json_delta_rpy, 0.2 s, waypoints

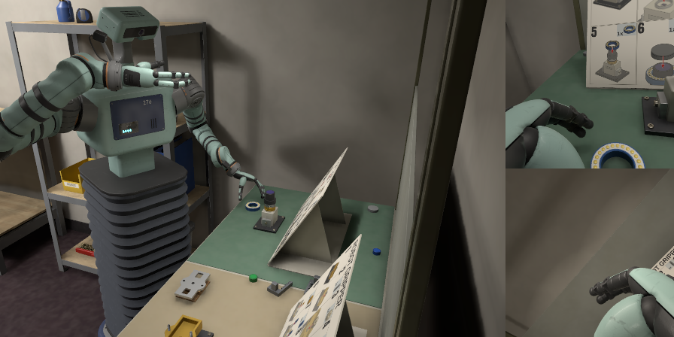R 492 -92 1446, -10 99 5, 97 10 -22, 81, tips 13 -10 103, 18 89 104, 3 90 105. L 251 351 889, 54 -27 -80, -45 -89 0, 77, tips 13 5 104, 20 -84 105, 6 -84 105. Base. Camera 1325 -565 1589, -70 60 -38, 65 76 0

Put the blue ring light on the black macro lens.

{"right": {"position": {"x": -0.1, "y": -0.1, "z": 0.1}}, "left": {"position": {"x": -0.1, "y": 0.0, "z": 0.1}, "rotation": {"roll": 0.0, "pitch": 0.0, "yaw": -0.1}, "thumb": {"thumb_x": 0.2, "thumb_y": -0.1, "thumb_z": 0.0}, "index": {"index_x": -0.5, "index_y": -0.5, "index_z": 0.0}, "middle": {"middle_x": -0.5, "middle_y": 2.4, "middle_z": 0.0}}}
